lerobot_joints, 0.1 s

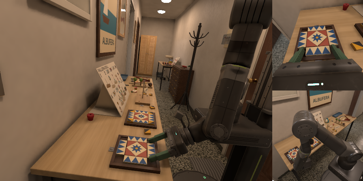R joints -54 56 101 72 -48 154, 478 278 27, 85 -3 -53, -4 -100 0, 89. Torso joints 509. Camera 560 724 389, 0 -96 -29, -100 -3 9
{"j1.pos": -54.3, "j2.pos": 55.8, "j3.pos": 101.5, "j4.pos": 72.1, "j5.pos": -47.8, "j6.pos": 154.5, "grip.pos": 81, "t1.pos": 509.1}

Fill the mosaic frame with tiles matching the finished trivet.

{"j1.pos": -54.1, "j2.pos": 53.7, "j3.pos": 101.9, "j4.pos": 73.3, "j5.pos": -47.5, "j6.pos": 152.7, "grip.pos": 85, "t1.pos": 509.1}
